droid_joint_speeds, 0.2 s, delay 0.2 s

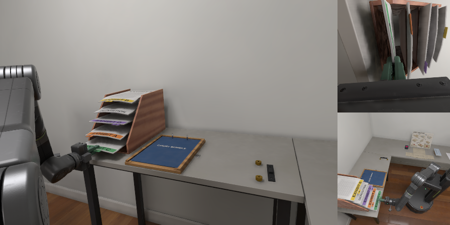R joints -68 77 62 59 -65 56, 520 578 827, 96 29 -1, 0 0 100, 4. Torso joints 447. Base. Camera 36 -339 1209, 72 66 -23, 66 -75 -6

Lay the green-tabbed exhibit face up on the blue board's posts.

[-0.32, -0.28, 0.50, 0.22, -0.27, 0.11, 1.00, 0.000, 0.000, 0.000, 0.00]
